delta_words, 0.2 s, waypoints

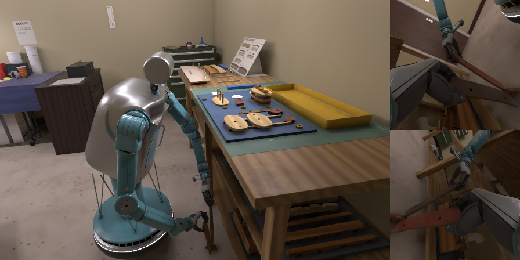R 2 981 932, 53 83 16, 33 -37 86, 38, tips 14 21 124, 21 80 125, 5 68 124. L 46 977 1100, 33 85 -41, 16 38 91, 37, tips 13 -19 124, 21 -78 125, 5 -64 122. Base. Camera 1266, -2 41 91, 100 5 0

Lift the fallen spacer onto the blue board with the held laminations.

R up 8 tipaway 0 close 15t508530491i499473493m499500500 L left 1 up 8 near 1 tipnear 1 close 15t506473493i499526493m500501500
